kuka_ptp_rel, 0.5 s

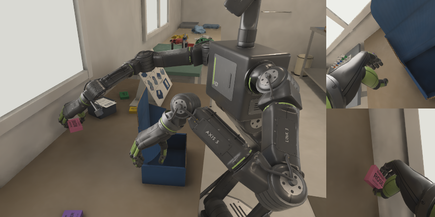R joints 81 28 -94 63 42 -58 30, 693 -259 887, 11 -48 -87, 98 22 0, 50, tips 15 14 124, 21 79 126, 4 79 125, -13 73 122, -27 75 109. L joints 42 50 -33 127 55 -89 30, 438 196 967, -3 1 -100, -92 38 3, 45, tips 15 -17 124, 21 -76 126, 4 -76 125, -12 -78 122, -27 -79 109. Torso joints 416. Base. Camera 571 774 1435, -25 -86 -44, -96 28 0

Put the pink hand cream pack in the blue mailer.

R: PTP_REL {A1 0.21, A2 0.23, A3 0.06, A4 0.75, A5 -0.08, A6 -0.51, A7 0.23}
R: GRIP(35.4)
L: PTP_REL {A1 -0.09, A2 0.13, A3 0.10, A4 0.18, A5 0.06, A6 0.02, A7 0.06}
L: GRIP(44.5)
SET_base({forward -1.5, left 0.9, turn_left -0.15})
